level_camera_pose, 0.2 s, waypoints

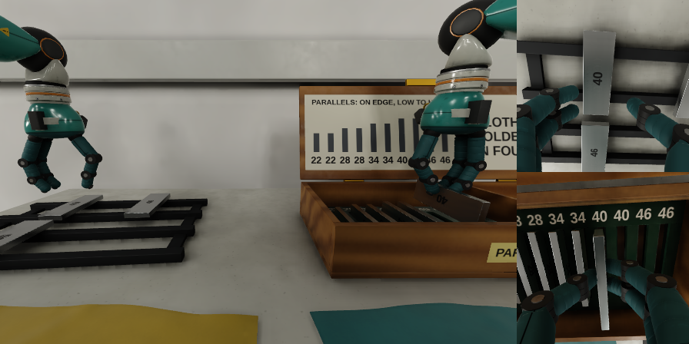R 304 98 345, -1 100 0, 100 1 1, 3, tips 0 -12 145, 12 8 147, -12 9 147. L -375 108 408, 2 100 0, 100 -2 8, 51, tips 0 35 145, 12 -33 146, -12 -34 147. Base. Head 0 12. Camera 182, 0 21 98, 100 0 0
R576525336499600500600501501003t500500500i500500500m500500500 L406527352502600500600498508051t500500500i500500500m500500500 B500500500 E500500

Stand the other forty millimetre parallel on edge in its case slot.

R576525336499600500600501500000t500531481i500476486m500475486 L405528352500600500600499508051t500499500 E501500
